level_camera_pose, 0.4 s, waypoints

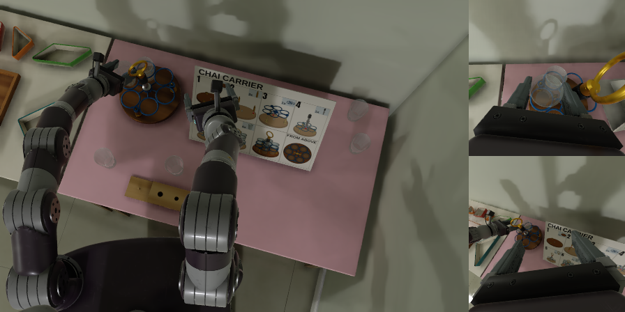R -69 1083 433, -20 64 74, 97 0 26, 94. L -354 1359 631, 38 64 67, 87 0 -49, 58. Base. Camera 1510, 0 97 25, 100 0 0
R483771358480564574597500526094 L411840408538564567587500451058 B500500500

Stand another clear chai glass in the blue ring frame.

L411850408538564567587500451053
